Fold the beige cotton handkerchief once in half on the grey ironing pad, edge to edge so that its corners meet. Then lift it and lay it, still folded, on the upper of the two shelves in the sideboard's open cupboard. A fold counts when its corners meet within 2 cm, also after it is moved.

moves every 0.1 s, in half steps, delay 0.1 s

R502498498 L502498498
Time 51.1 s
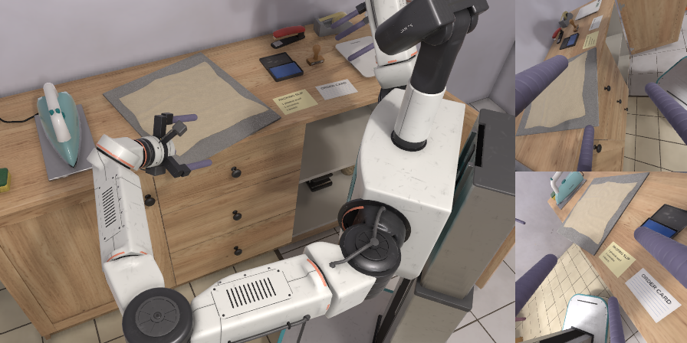C548 R568710577416553487474482595116e571614530 L467712466554550568566525429116e469681331

R498500506502496502500 L508500496500496500500
R495502518504492506500 L518502491498488500500
R490506535509488512500 L527506487498478498500
R486510549513482517500 L537510482496470498500
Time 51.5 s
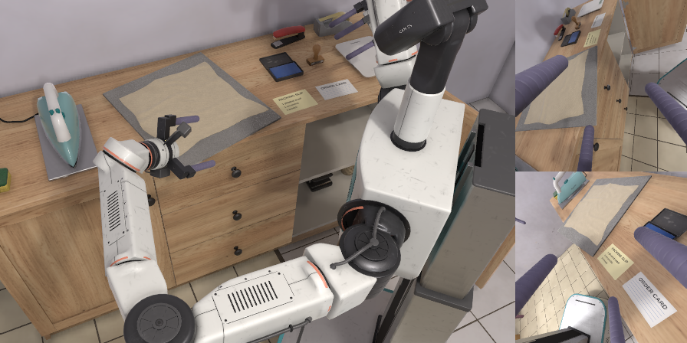C548 R567711580416551485470479593116e573614532 L469713465549550571571524434116e470681328

R480510555513478519500e539534556 L543512482496468498500
R477512557515478519500e535540556 L545510484496466498500
R470512555517482517500e528540547 L542512488496466496500
R464510550517488515500e518534537 L538508494496470494500
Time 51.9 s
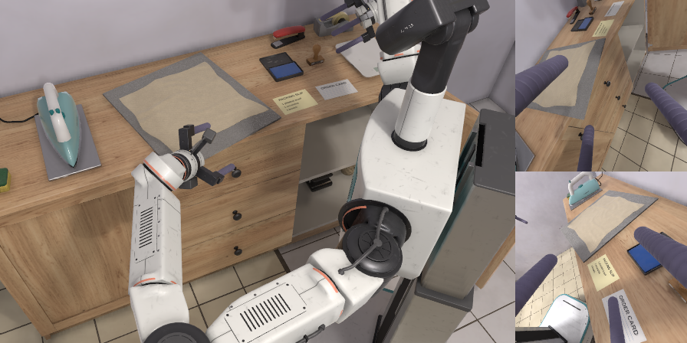C548 R562714593412541475459465584116e582621543 L479716462531552580586521453116e478679315

R462508544517492515497e509532532 L534508498496474492497
R462508538517494513500 L528506503496476492500
R463506532517496511500 L526506505496480492500e502462510
R463504528515496511500 L524504507496482494500e501446518
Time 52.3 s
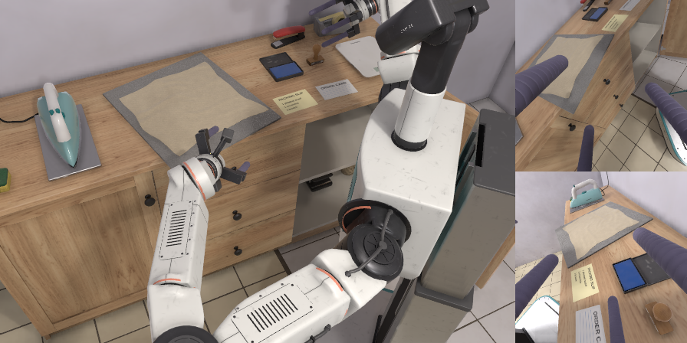C548 R555716602410535473458452577113e585629551 L485718462518553583594515469116e481674311

R463504524514496509500 L522504509496482494500e501434522
R465506522514500507500 L519502511498484494500e501434528
R465504518512504505500 L517504511498486492500e499446528
R463502516512504503500 L517504511498486492500e493468528
